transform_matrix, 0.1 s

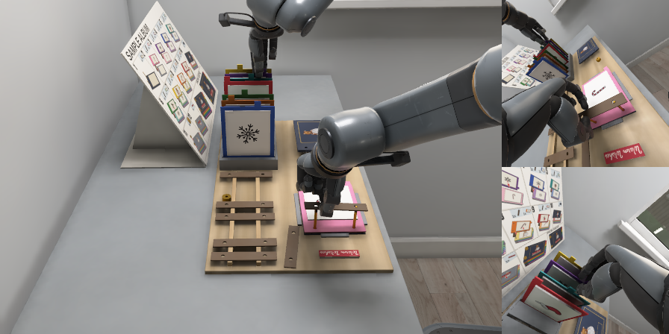R 659 -270 168, 2 -6 -100, 12 -99 6, 10, tips 17 34 124, 25 59 125, 6 60 124, -13 40 67. L 515 104 64, 6 1 -100, -29 96 -1, 6, tips 17 -30 108, 25 -60 109, 6 -45 64, -14 -43 57. Base. Camera 551 816 582, 10 -84 -53, -99 -11 -1
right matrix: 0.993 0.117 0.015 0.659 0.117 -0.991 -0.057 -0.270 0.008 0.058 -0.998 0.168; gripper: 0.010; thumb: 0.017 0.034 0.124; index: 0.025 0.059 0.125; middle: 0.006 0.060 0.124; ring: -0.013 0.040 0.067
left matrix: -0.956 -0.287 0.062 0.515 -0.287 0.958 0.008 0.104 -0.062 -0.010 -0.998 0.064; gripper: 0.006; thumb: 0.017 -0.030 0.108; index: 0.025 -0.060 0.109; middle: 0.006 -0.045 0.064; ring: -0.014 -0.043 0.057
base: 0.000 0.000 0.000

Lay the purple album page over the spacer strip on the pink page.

right matrix: 0.994 0.108 0.014 0.659 0.109 -0.992 -0.057 -0.270 0.008 0.058 -0.998 0.163; ring: -0.013 0.040 0.066
left matrix: -0.956 -0.287 0.062 0.515 -0.287 0.958 0.007 0.106 -0.062 -0.011 -0.998 0.063; gripper: 0.000; thumb: 0.019 -0.042 0.103; index: 0.024 -0.049 0.103; ring: -0.013 -0.043 0.056
